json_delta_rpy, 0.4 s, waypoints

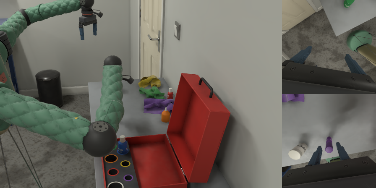R 635 -5 90, 0 0 -100, 0 -100 0, 47. L 538 541 283, 0 0 -100, -64 -77 0, 110. Base. Camera 532 -1376 831, 15 88 -45, 99 -17 1

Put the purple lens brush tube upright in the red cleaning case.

{"right": {"position": {"x": 0.3, "y": -0.1, "z": -33.9}, "rotation": {"roll": 0.0, "pitch": -0.1, "yaw": 0.0}}, "left": {"position": {"x": 0.0, "y": 0.2, "z": -0.1}, "rotation": {"roll": 0.0, "pitch": 0.1, "yaw": 0.0}}}
